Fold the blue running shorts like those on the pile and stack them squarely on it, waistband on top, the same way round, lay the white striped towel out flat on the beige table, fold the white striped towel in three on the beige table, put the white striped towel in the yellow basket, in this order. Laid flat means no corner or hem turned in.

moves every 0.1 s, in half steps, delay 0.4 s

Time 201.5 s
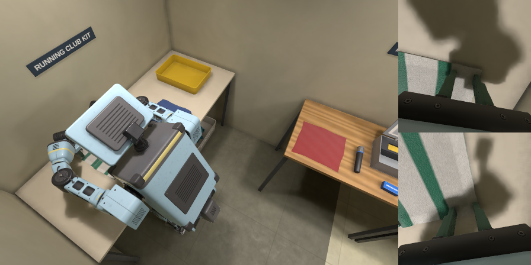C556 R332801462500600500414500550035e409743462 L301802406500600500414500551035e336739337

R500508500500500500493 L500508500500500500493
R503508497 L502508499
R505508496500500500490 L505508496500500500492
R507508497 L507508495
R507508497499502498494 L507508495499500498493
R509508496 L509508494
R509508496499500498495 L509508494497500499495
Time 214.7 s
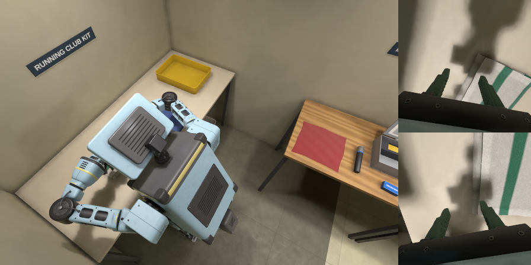C556 R400783413505600498403505523060e454737466 L377784370503600494403504523061e356728299

R480484519499468503500 L473484507503468503500
R481486516501468504500 L474486506503468503496
R480486515501468504500 L477486507503468503500
R482486514501470502496 L479486506503470503500
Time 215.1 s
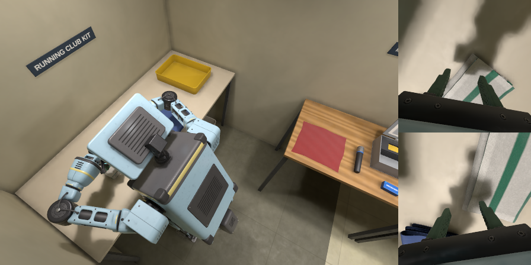C556 R397780416503600499400503501057e453736466 L372780371502600497400502502058e356726297

R482486514501470502500 L480486508503468501500
R483488511500468500500 L480486508500468500500
R483488511500468500500 L481486507500468500500
R482488514500468500500 L481486507500468500496
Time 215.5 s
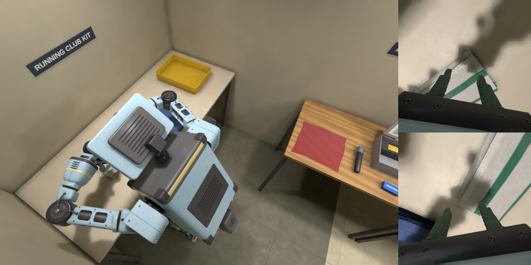C556 R392776420501600500403501474053e452734466 L366776373500600500403500475054e356724296

R482488514500468500500e494486496 L481488507500468500500e500484506
R483488511498468501496 L481488507500468500500
R483488511498468501500 L481488507501468502500
R481490512500468500495 L480490510500468500497
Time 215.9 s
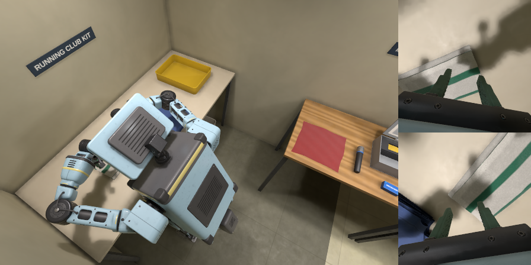C556 R388774422501600500411501455053e451733465 L362774374500600500411500454053e356723297

R481492512501468502500 L480492510500468500500
R481492512501468502500 L482492509500468500500
R485492510500470500500 L484492509500472500500
R487494510500476500500 L486494508500476500500
